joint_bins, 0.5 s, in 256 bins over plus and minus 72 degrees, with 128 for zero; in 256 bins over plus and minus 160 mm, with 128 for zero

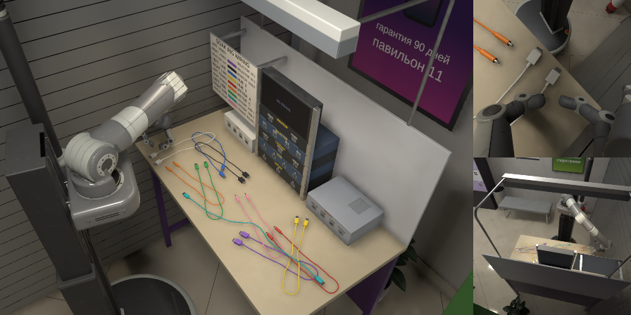R joints -36 85 47 65 -68 83 -90, 303 513 25, -30 -25 -92, -83 55 12, 22, tips 0 -24 158, 30 124 157, 0 22 160, -30 124 157. Torso joints 955. Camera 146 -994 1338, 25 68 -69, 94 -35 0

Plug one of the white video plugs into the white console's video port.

127 135 127 111 138 150 122 37 128 128 128 128 128 128 128 128 128 128 128 128 128
